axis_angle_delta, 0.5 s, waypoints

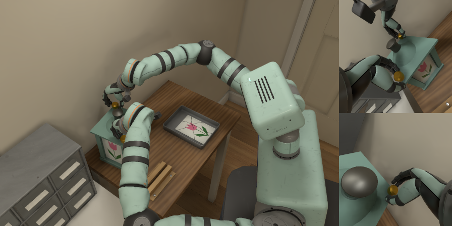R 661 -179 199, 0 -1 -100, 99 -16 0, 34, tips 13 17 104, 20 63 105, 5 63 106. L 576 -33 199, 0 1 -100, -90 43 0, 32, tips 12 -17 104, 20 -62 105, 6 -62 105. Base. Camera 282 552 990, 16 -67 -72, -97 -23 0

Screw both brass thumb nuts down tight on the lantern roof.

right position: 0.0 -0.2 0.0; rotation: 0.00 0.00 1.00 60.9; gripper: 3.4; thumb: 0.0 -0.1 0.0; index: 0.0 0.0 0.0; middle: 0.0 -0.1 0.0
left position: 0.0 -0.2 0.0; rotation: 0.00 -0.01 1.00 61.2; gripper: 3.3; thumb: 0.0 0.1 0.0; index: 0.0 0.0 0.0; middle: 0.0 0.0 0.0
base: 0.0 0.0 0.0
